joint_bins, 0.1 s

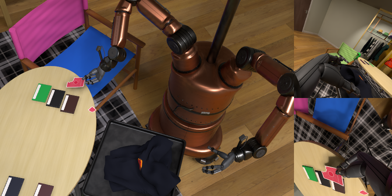R joints 120 51 76 131 35 -46 95, 291 -578 834, 68 -72 -13, -9 10 -99, 0, tips 13 33 106, 18 43 106, 3 41 107, -10 38 102. L joints 19 44 6 104 95 52 -72, 555 88 927, -2 -98 -18, -100 1 3, 81, tips 13 10 103, 18 -89 104, 3 -89 105, -11 -90 102. Torso joints 24. Camera 1209 -97 2262, -54 -9 -84, -29 95 8

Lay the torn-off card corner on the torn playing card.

121 129 126 119 130 132 123 0 128 128 128 128 128 128 128 128 128 128 128 128 128 129 128 128 128 128 128 255 128 128 128 128 128 128 128 128 128 128 128 128 129
